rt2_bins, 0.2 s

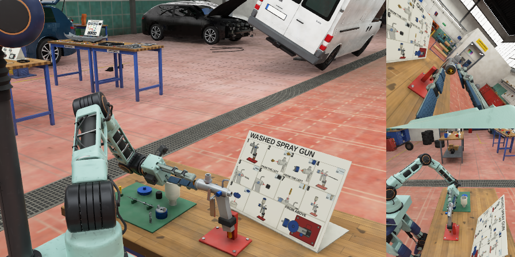R 475 61 175, 2 -100 0, -51 0 86, 35. Base. Camera -471 -679 743, 75 58 -31, 61 -79 0

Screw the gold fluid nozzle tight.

0 128 128 128 128 128 128 255 128 128 128
